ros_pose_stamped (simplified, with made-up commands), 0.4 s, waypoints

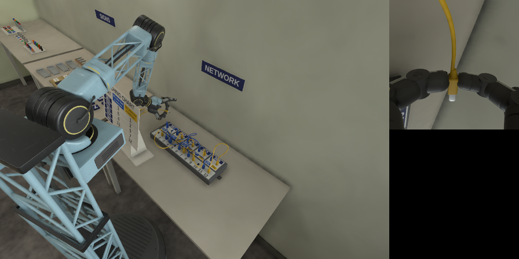R 787 61 85, 62 -38 -69, 75 1 67, 7, tips 0 -17 157, 30 96 176, 0 13 159, -30 95 176. Base. Camera -250 -558 1050, 68 26 -69, 41 -91 6
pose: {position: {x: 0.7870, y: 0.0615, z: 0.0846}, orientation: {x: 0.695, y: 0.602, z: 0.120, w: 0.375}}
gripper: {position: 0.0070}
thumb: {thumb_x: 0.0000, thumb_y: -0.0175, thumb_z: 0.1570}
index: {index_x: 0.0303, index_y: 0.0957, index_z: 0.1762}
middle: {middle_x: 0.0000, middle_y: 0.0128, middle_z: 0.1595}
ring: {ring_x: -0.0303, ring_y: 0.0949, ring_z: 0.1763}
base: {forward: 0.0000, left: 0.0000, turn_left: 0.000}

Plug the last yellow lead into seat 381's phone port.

pose: {position: {x: 0.7590, y: 0.0521, z: 0.0526}, orientation: {x: 0.788, y: 0.477, z: 0.152, w: 0.359}}
gripper: {position: 0.0000}
thumb: {thumb_x: 0.0000, thumb_y: -0.0114, thumb_z: 0.1542}
index: {index_x: 0.0303, index_y: 0.0953, index_z: 0.1764}
middle: {middle_x: 0.0000, middle_y: 0.0020, middle_z: 0.1541}
ring: {ring_x: -0.0303, ring_y: 0.0948, ring_z: 0.1764}
